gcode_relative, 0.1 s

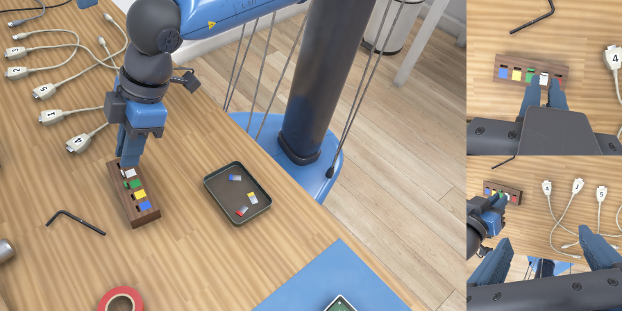R 528 98 275, 5 16 -99, 46 -88 -12, 94. L 520 264 77, 36 7 -93, 3 -100 -6, 15. Camera 552 660 561, -31 -53 -79, -89 45 5

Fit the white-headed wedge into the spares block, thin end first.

T2 G91 G1 X-7.2 Y-1.2 Z13.6 A-0.2 B-0.9 C-0.3 S54.8
